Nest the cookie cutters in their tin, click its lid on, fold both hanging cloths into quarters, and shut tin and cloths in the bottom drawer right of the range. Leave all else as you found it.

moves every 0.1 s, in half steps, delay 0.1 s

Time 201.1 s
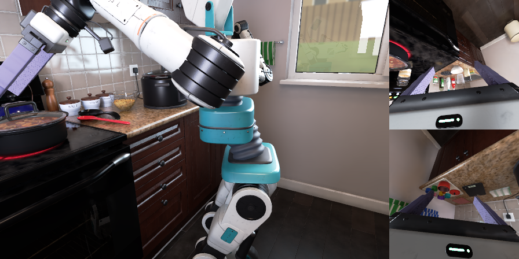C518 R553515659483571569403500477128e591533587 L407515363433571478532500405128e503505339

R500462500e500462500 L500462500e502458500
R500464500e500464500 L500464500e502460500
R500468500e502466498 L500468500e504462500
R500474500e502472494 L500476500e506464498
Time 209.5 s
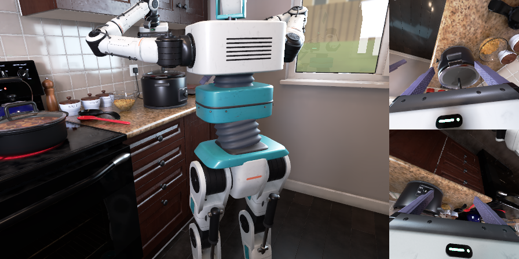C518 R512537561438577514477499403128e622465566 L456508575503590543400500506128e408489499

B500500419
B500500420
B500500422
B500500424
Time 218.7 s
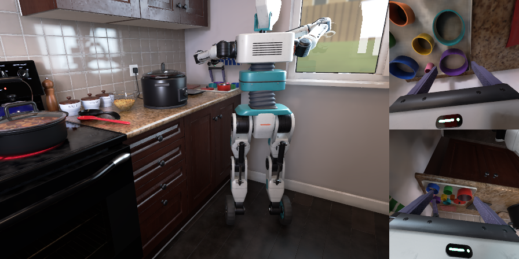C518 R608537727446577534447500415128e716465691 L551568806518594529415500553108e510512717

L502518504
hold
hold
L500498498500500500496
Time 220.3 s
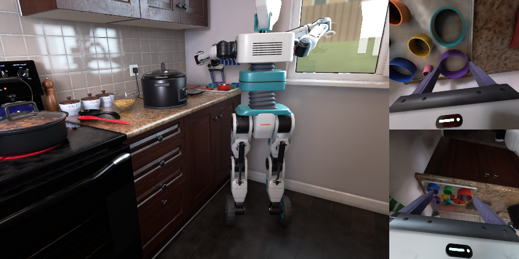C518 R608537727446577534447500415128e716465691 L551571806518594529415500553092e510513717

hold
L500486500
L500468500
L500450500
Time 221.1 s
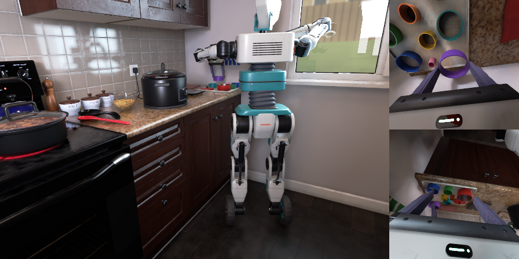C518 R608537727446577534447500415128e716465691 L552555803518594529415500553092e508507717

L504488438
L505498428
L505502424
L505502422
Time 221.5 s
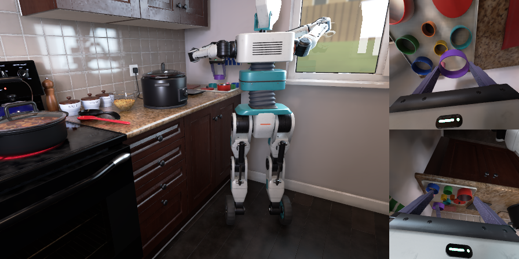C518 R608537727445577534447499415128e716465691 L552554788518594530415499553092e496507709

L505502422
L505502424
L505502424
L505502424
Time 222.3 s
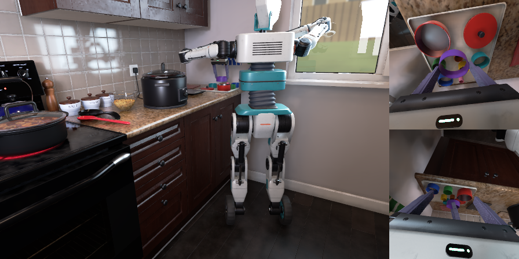C518 R608537727445577534447500415128e716465691 L554554754518594530415499553092e481507693

L505502424e477492467
L504504434
L504504446
L503508464
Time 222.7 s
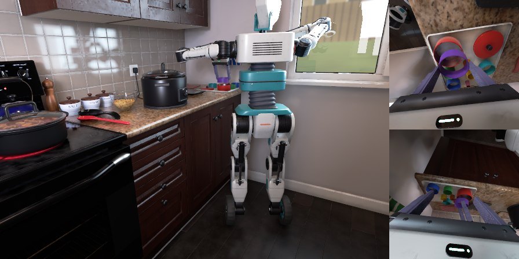C518 R608537727446577534447500415128e716465691 L555554739518594529415500553092e477506687

L503512482
hold
L500502498
hold
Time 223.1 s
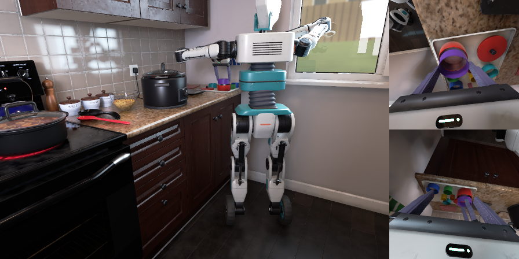C518 R608537727446577534447500415128e716465691 L555556737518594529415500553092e476506686

hold
L500510502
L500520502
L502522500
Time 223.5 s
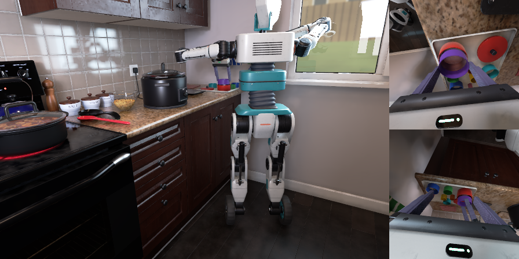C518 R608537727446577534447500415128e716465691 L555558737518594529415500553092e476507685

L502520500
L502522500
L500522500
L500512500
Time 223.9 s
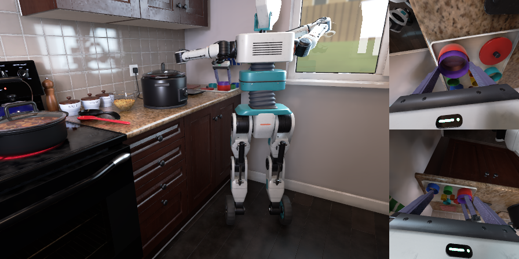C518 R608537727446577534447500415128e716465691 L556563737518594529415500553092e476508685

hold
hold
L500500500500500500510
L500500500500500500506
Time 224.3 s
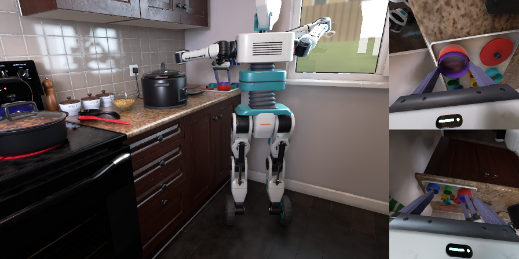C518 R608537727446577534447500415128e716465691 L556563737518594529415500553092e476509685

hold
hold
hold
hold
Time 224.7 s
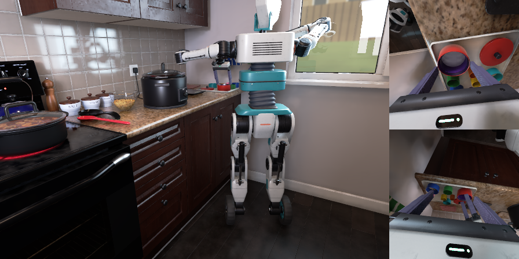C518 R608537727446577534447500415128e716465691 L556563737518594529415500553098e476509685

hold
hold
hold
hold
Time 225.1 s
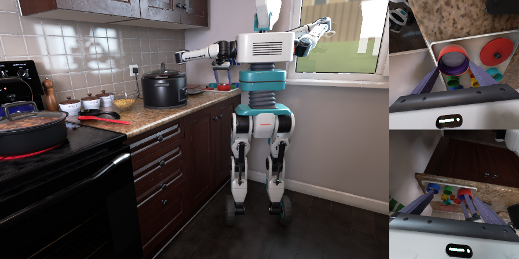C518 R608537727446577534447500415128e716465691 L556563737518594529415500553098e476509685

L500488502
L502474504
L511472514
L521478529
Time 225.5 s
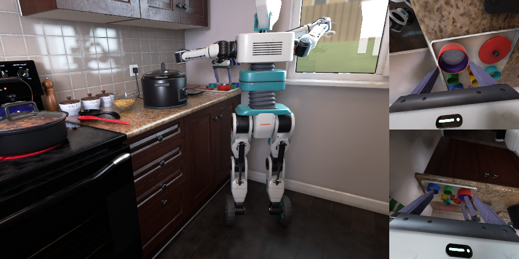C518 R608537727446577534447500415128e716465691 L557559738518594529415500553098e477508687

L530490543
L538498555
L542500560
L540502560
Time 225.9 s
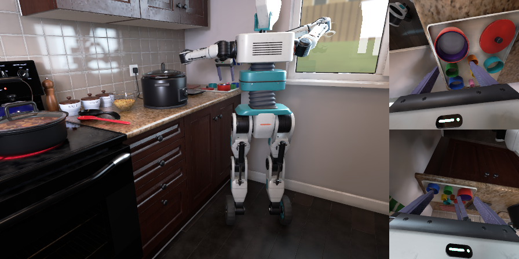C518 R608537727446577534447500415128e716465691 L564558748518594528415500553098e483510696

L540502560
L542502560
L542500560
L542500560e547494538
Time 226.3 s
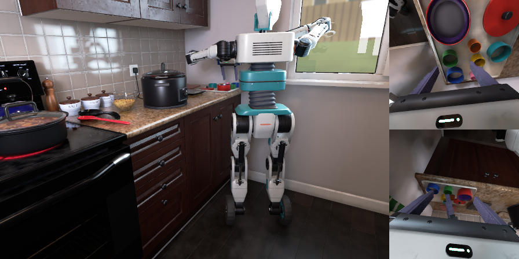C518 R608537727446577534447500415128e716465691 L573558761518594528415500553098e494511707

L542502560
L540502560
L538506555
L534510549
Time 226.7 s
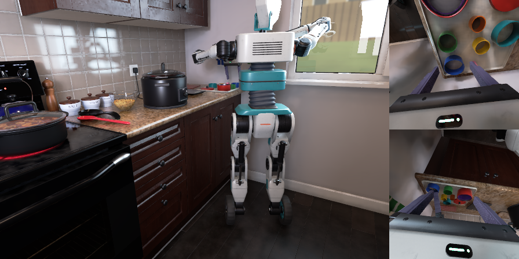C518 R608537727446577534447500415128e716465691 L583559776518594528416500553098e509511717

L525522535
L513532521
L504532508
L502528502
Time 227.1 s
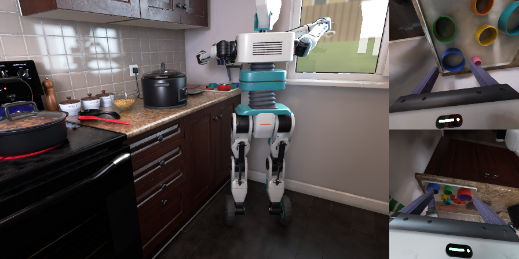C518 R608537727446577534447500415128e716465691 L587564781518594528415500553098e514512719

L500522500
L500518500
L500518500
L500518500
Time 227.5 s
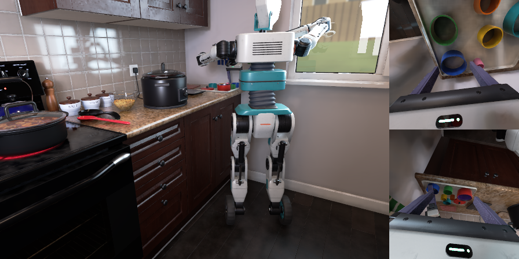C518 R608537727446577534447500415128e716465691 L587570781518594529415500553098e514515719

L500510500
hold
hold
L500500500500500500496
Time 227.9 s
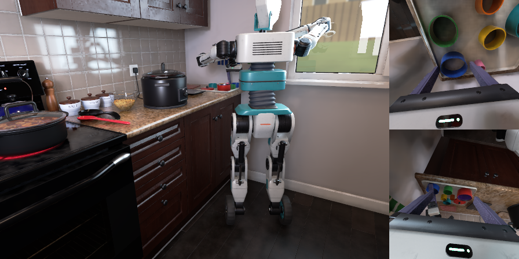C518 R608537727446577534447500415128e716465691 L587571781518594529415500553098e514516718

hold
hold
hold
L500500500500500500496
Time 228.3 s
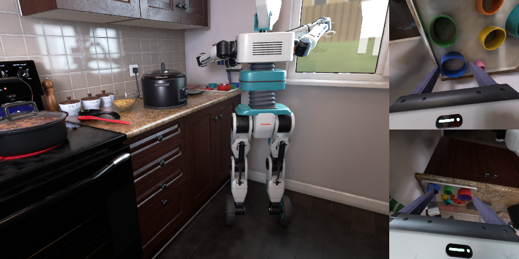C518 R608537727446577534447500415128e716465691 L587571781518594529415500553094e514516718

hold
L500500500500500500496
hold
L500500500500500500496
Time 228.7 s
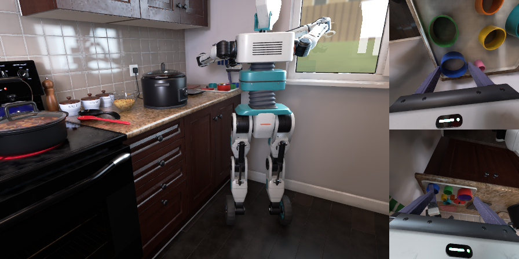C518 R608537727446577534447500415128e716465691 L587571781518594529415500553086e514516718

hold
L500500500500500500496
hold
hold
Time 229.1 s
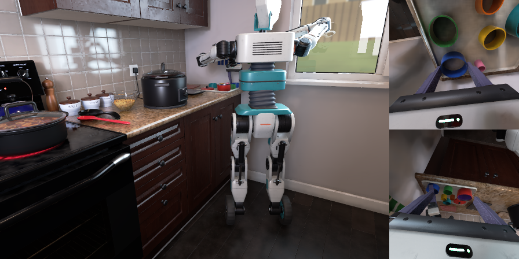C518 R608537727446577534447500415128e716465691 L587571781518594529415500553081e514516718

hold
L500500500500500500506
hold
hold
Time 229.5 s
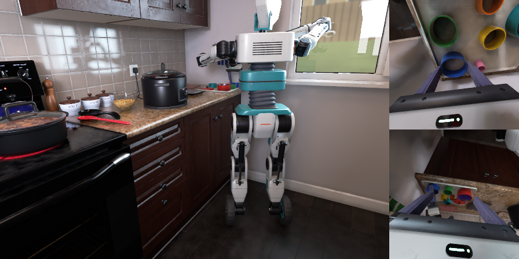C518 R608537727446577534447500415128e716465691 L587571781518594529415500553081e514516718

L500486500
L500470500
L500454500
L498444498
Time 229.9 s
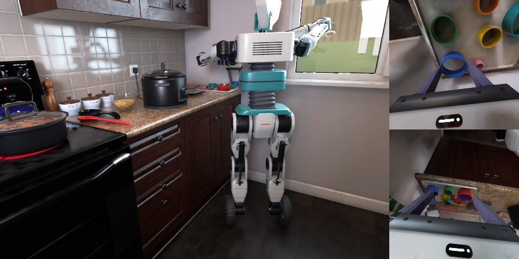C518 R608537727446577534447500415128e716465691 L587565781518594529415500553081e514514719

L494442490e492470502
L487450481e484472497
L475470465e468486487
L466488451e453496476
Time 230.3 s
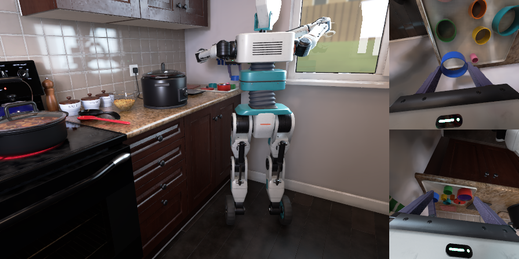C518 R608537727445577534447500415128e716465691 L584554777518594529415500553081e510508718

L460498442
L458500440
L458500440
L458502440
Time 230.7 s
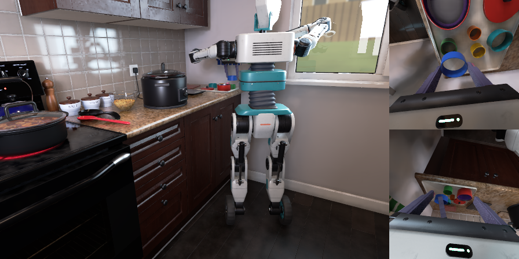C518 R608537727445577534447500415128e716465691 L576554766519594530415500553081e500509712

L458502440
L458500440
L458502438
L458502440
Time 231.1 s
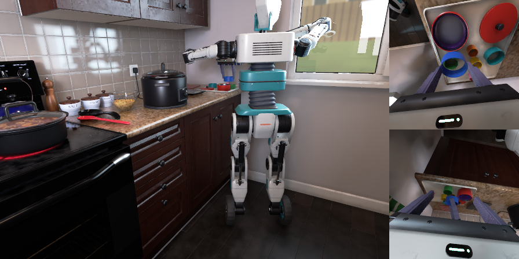C518 R608537727445577534447499415128e716465691 L565554750519594530415500553081e486509700

L460502442
L462504445
L470510457
L479520471
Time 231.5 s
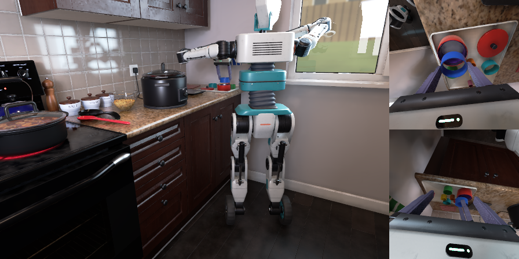C518 R608537727445577534447499415128e716465691 L557555740518594530415500553081e479508690

L491526486
L498524496
L500514500
hold
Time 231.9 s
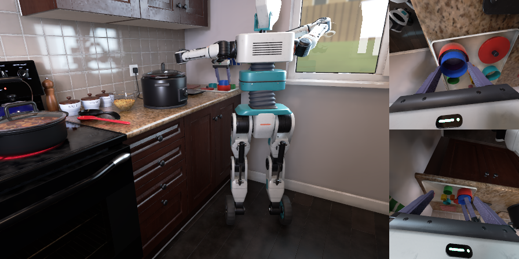C518 R608537727446577534447500415128e716465691 L556560737518594529415500553081e476509685

L500506500
L500512500
L500516502
L500514500
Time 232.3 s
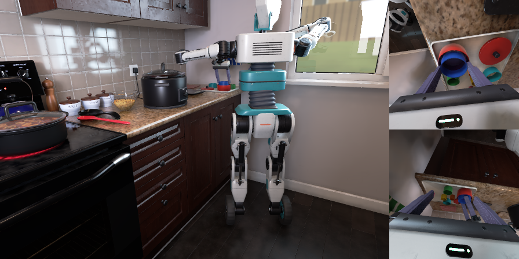C518 R608537727446577534447500415128e716465691 L556562737518594529415500553081e476510685

L500508500
hold
hold
hold
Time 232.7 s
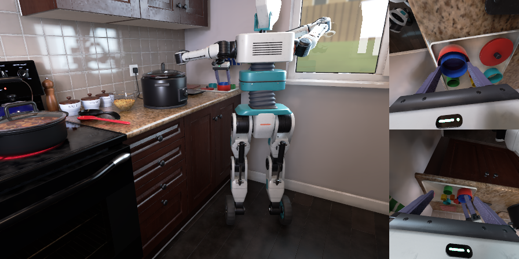C518 R608537727446577534447500415128e716465691 L556563737518594529415500553081e476510685

L500500500500500500510
L500500500500500500506
hold
hold
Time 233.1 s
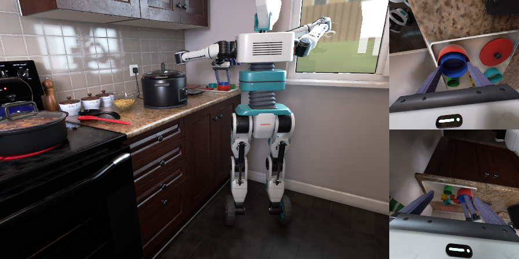C518 R608537727446577534447500415128e716465691 L556563737518594529415500553086e476510685

hold
hold
hold
hold
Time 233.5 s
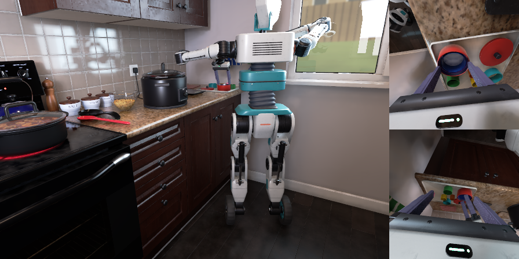C518 R608537727446577534447500415128e716465691 L556563737518594529415500553087e476510685

L500486500
L498472504500500500497
L491472520500502500500
L485478539500504500500e504488508
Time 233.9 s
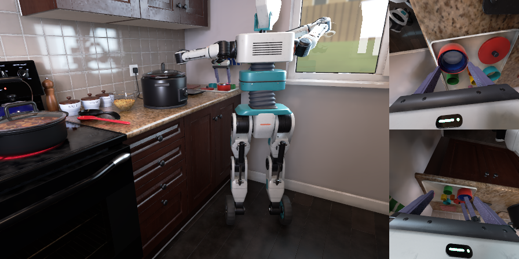C518 R608537727446577534447500415128e716465691 L555559738518594529416500554087e476509685

L478490555500508500500e504492508
L473498567502510500500e504498508
L471502573502508500500
L469502573500508500500
